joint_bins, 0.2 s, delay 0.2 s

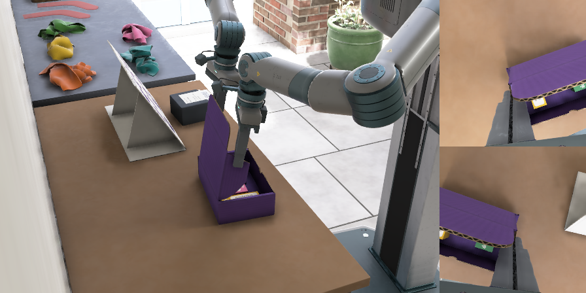R joints 71 25 -95 105 60 -81 73, 578 -68 195, 17 0 -99, 18 -98 3, 2. L joints 68 37 -91 109 59 -80 62, 581 164 195, 17 0 -99, -21 -98 -3, 2. Torso joints 905. Base. Camera 936 1283 959, -23 -82 -52, -96 27 -1

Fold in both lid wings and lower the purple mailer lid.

121 128 124 143 100 122 158 0 119 130 125 143 99 125 157 0 128 128 128 128
